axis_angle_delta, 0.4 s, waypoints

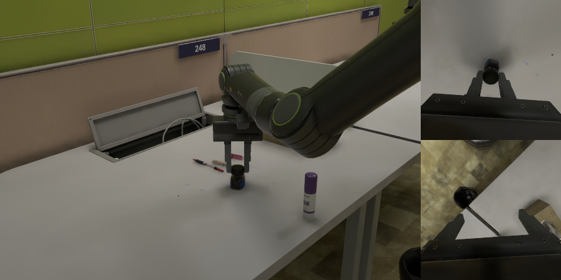R 602 54 1053, 0 0 -100, 0 100 0, 110. L 514 512 871, 0 0 -100, 15 99 0, 30. Camera -419 686 1316, 92 -11 -37, -13 -99 -3

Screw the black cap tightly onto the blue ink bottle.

right position: 0.1 0.1 -0.1
left position: -0.1 -0.1 -0.1; rotation: -0.50 0.27 -0.82 0.3; gripper: 4.0
